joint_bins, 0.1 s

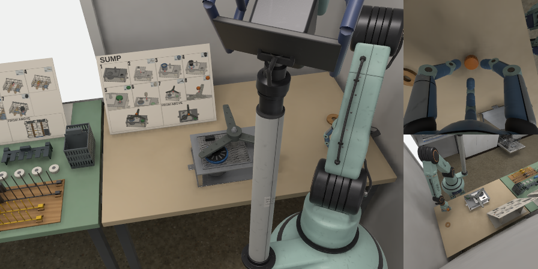R joints 34 19 133 13 22 -160, 269 -196 43, 0 0 -100, -41 91 0, 43, tips 0 -30 146, 25 14 146, -25 14 147. Torso joints 260. Base. Camera -504 406 1066, 67 -10 -74, -17 -99 -2

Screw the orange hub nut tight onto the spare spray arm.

129 130 128 130 126 126 77 128 128 128 128 128 128 128 128 128 128 128 128 128
